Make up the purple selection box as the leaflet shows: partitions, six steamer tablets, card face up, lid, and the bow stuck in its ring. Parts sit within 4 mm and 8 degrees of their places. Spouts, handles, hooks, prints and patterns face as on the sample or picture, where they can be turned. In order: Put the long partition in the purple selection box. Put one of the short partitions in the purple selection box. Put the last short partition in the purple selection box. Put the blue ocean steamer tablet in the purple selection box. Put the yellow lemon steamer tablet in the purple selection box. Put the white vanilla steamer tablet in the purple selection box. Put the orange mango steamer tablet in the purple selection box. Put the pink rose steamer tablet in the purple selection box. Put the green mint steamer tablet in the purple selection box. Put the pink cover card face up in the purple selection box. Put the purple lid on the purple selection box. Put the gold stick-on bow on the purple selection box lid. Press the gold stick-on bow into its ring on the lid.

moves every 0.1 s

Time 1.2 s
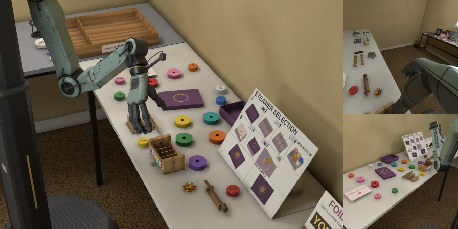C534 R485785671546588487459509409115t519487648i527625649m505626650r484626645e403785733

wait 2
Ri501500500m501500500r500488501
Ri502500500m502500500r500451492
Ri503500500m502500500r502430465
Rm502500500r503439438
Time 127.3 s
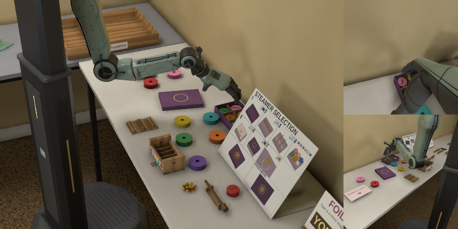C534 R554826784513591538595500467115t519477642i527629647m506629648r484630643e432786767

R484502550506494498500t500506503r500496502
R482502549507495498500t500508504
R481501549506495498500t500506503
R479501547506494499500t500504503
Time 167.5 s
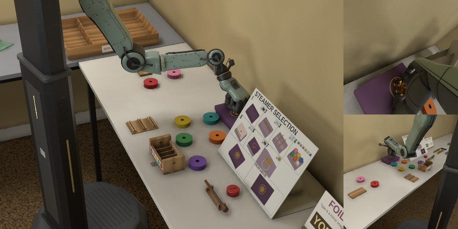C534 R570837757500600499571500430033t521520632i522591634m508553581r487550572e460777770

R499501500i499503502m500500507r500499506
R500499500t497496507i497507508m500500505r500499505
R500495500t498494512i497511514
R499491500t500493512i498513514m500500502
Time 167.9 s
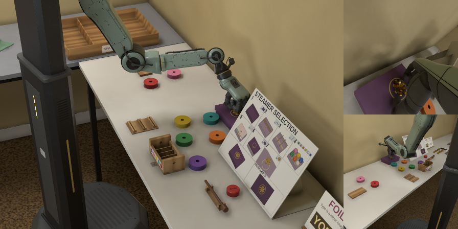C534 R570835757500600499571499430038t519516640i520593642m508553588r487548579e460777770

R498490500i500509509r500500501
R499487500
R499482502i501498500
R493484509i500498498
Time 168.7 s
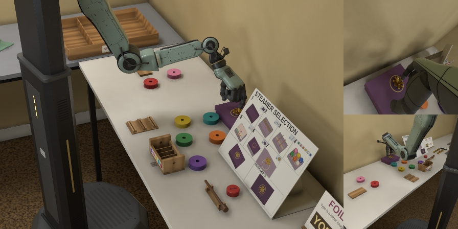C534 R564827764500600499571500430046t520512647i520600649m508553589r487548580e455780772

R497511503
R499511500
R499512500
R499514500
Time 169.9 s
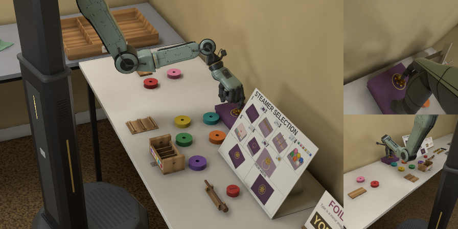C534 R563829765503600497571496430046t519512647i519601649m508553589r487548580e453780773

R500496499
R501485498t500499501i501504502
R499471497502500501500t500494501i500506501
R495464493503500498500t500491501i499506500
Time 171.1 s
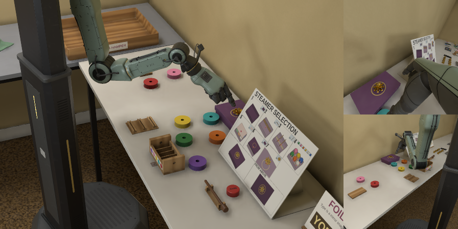C534 R548808743531590532571500429083t519487647i519625648m508553589r487548580e428787764

R490497485505500494500
R494498491503500496500
R498499497
hold
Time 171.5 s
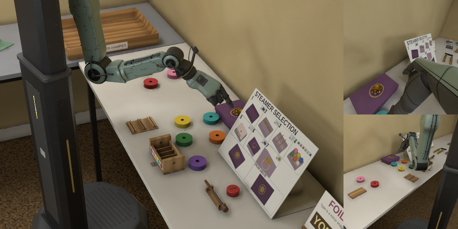C534 R546807739535587535571500430083t519487647i519625648m508553589r487548580e424787764

R500500500
hold
hold
hold
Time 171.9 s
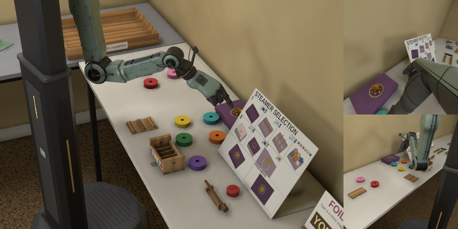C534 R546807739535587535571500430083t519487647i519625648m508553589r487548580e424787764

hold
hold
hold
hold
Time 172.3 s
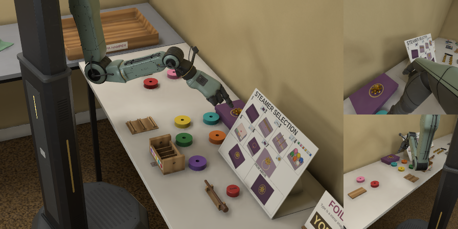C534 R546807739535587535571500430083t519487647i519625648m508553589r487548580e424787764

done
